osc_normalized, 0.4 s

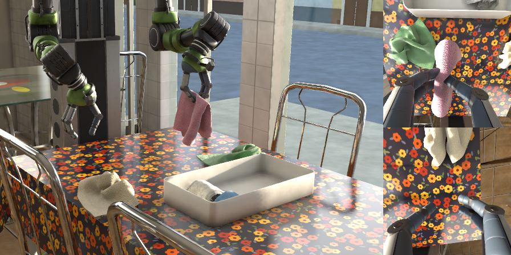R 331 -213 922, 0 -1 -100, -1 -100 1, 42, tips 0 -30 145, 12 29 147, -12 29 146. L 453 116 1013, -1 0 -100, 0 -100 0, 5, tips 0 1 142, 12 -20 145, -12 -22 145. Base. Camera 1882 -880 1391, -79 55 -26, 57 82 2

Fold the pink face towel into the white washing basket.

[0.000, 0.000, 0.000, 0.000, 0.000, 0.000, 0.33, 0.000, 0.000, 0.000, 0.000, 0.000, 0.000, 0.000, 0.000, 0.000, -0.007, -0.001, -0.003, 0.000, 0.000, 0.000, 1.00, 0.000, 0.000, 0.000, 0.000, 0.000, 0.000, 0.000, 0.000, 0.000, 0.000, 0.000, 0.000]
